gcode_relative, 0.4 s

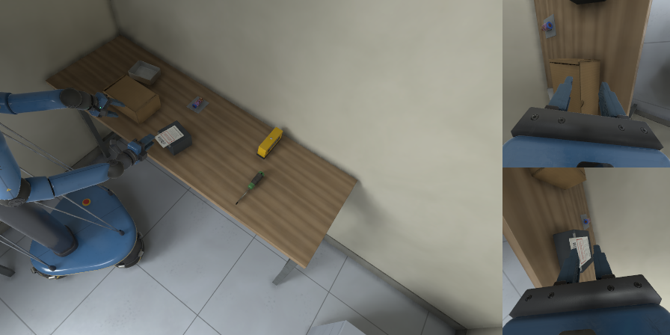R 478 -153 122, 89 37 -29, 31 1 95, 28. L 449 72 135, 67 -1 -74, -74 0 -67, 50. Base. Camera 217 -969 1251, 40 33 -86, 75 -65 10

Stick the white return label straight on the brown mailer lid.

T1 G91 G1 X18.6 Y-1.9 Z-38.2 A0.2 B-8.0 C-0.1 S28.1
